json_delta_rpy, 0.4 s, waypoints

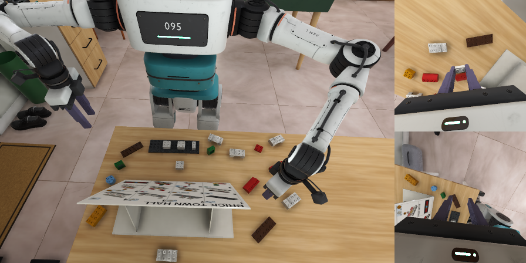R 319 -298 217, 0 0 -100, -99 -17 0, 48. L 485 355 80, 1 0 -100, 67 -74 0, 30. Base. Camera 697 110 741, -56 -4 -83, -8 100 1

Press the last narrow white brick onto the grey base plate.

{"right": {"position": {"x": 0.0, "y": -0.1, "z": -0.3}}, "left": {"position": {"x": -41.7, "y": -101.8, "z": 38.8}, "rotation": {"roll": -0.2, "pitch": 0.8, "yaw": -27.6}, "grip": 0.00}}
